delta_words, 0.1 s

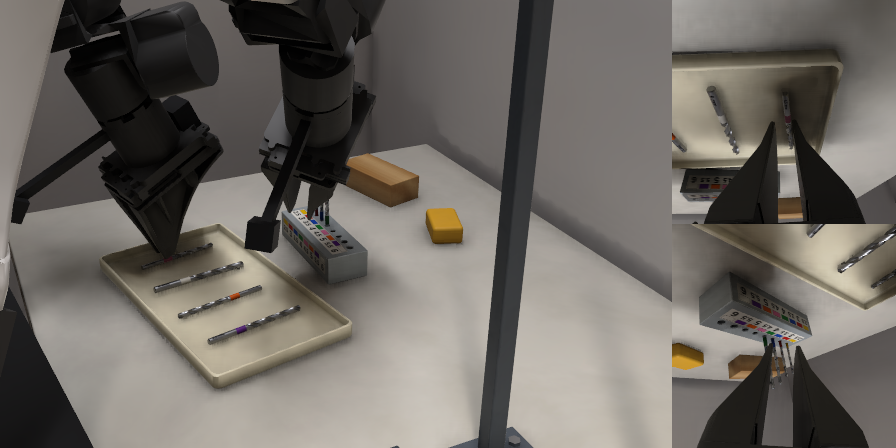R -32 342 732, -1 77 64, -93 -24 28, 17. L -169 390 746, 34 90 26, -63 1 78, 13. Camera 417, 0 44 90, 100 0 0

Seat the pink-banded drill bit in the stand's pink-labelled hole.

R right 0 tipaway 0 L left 4 down 9 away 1 tipleft 1
